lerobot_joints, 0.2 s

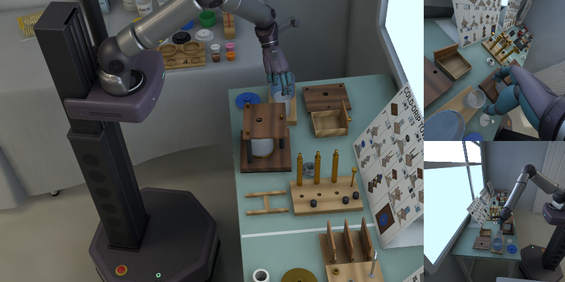R joints -14 58 34 88 109 -74 -37, 523 212 177, 0 0 -100, 47 -88 0, 71, tips 15 4 125, 24 90 125, 6 90 125, -10 40 66, -22 39 60. Torso joints 784. Base. Camera 726 -1293 1490, -21 66 -72, 97 20 -10
{"j1.pos": -14.5, "j2.pos": 57.8, "j3.pos": 34.0, "j4.pos": 88.4, "j5.pos": 109.4, "j6.pos": -73.5, "j7.pos": -37.5, "grip.pos": 74, "thumb_x.pos": 15.0, "thumb_y.pos": 3.9, "thumb_z.pos": 124.6, "index_x.pos": 23.5, "index_y.pos": 89.5, "index_z.pos": 125.4, "middle_x.pos": 6.4, "middle_y.pos": 89.9, "middle_z.pos": 125.2, "ring_x.pos": -9.9, "ring_y.pos": 40.1, "ring_z.pos": 66.2, "little_x.pos": -21.6, "little_y.pos": 39.1, "little_z.pos": 59.7, "t1.pos": 783.7, "forward.pos": 0.0, "left.pos": 0.0, "turn_left.pos": 0.0}

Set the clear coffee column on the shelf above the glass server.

{"j1.pos": -16.9, "j2.pos": 63.0, "j3.pos": 32.5, "j4.pos": 85.5, "j5.pos": 106.4, "j6.pos": -71.5, "j7.pos": -35.9, "grip.pos": 74, "thumb_x.pos": 15.4, "thumb_y.pos": 4.2, "thumb_z.pos": 124.8, "index_x.pos": 23.5, "index_y.pos": 89.7, "index_z.pos": 125.4, "middle_x.pos": 6.4, "middle_y.pos": 90.1, "middle_z.pos": 125.2, "ring_x.pos": -9.9, "ring_y.pos": 40.1, "ring_z.pos": 66.3, "little_x.pos": -21.4, "little_y.pos": 39.2, "little_z.pos": 59.8, "t1.pos": 783.7, "forward.pos": 0.0, "left.pos": 0.0, "turn_left.pos": 0.0}
